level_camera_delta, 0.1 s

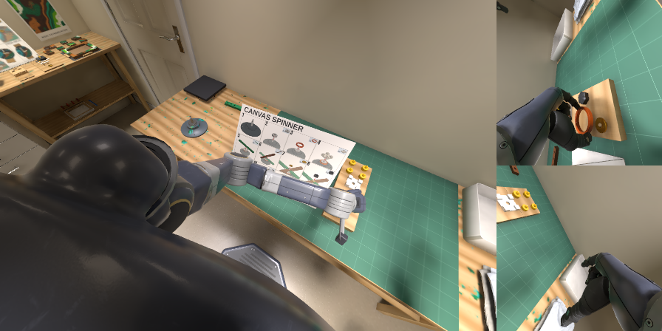R 613 404 56, 38 91 -17, 41 0 91, 72, tips 15 -12 123, 15 105 124, 6 44 75, -10 40 66, -21 39 60. L 356 615 219, 4 90 42, -100 0 8, 34, tips 15 -13 124, 15 -81 125, 6 -44 67, -10 -40 59, -21 -40 54. Base. Head 34 57. Camera 676, 0 84 54, 100 0 0

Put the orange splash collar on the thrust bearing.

R500500500500500500501t500500500i500500500m500500500r500499500l500500500 L481489473500500500485t501485498i501515498m500500498r500499499l500499499
